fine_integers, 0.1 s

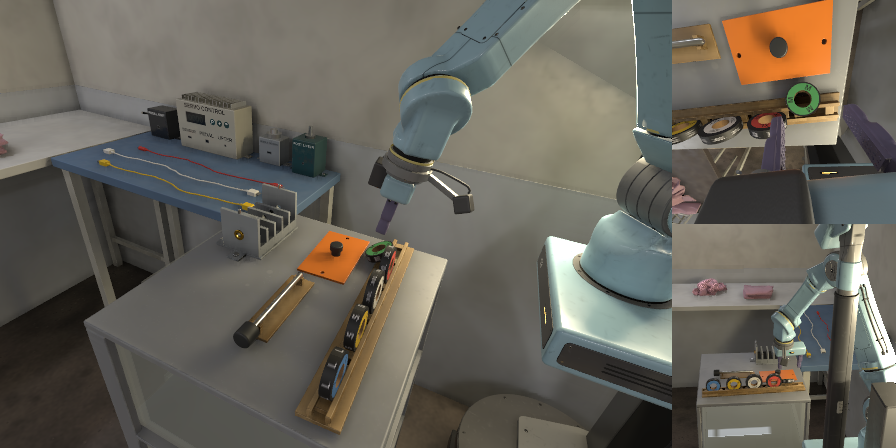R 465 245 84, 19 3 -98, 13 -99 0, 59. Base. Camera 348 728 356, 33 -81 -49, -91 -41 8
46513,24491,8421,-31044,-1946,-2982,5908,0,0,0

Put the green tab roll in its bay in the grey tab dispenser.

46140,24489,6746,-31104,-1527,-2980,5908,-11,1,0
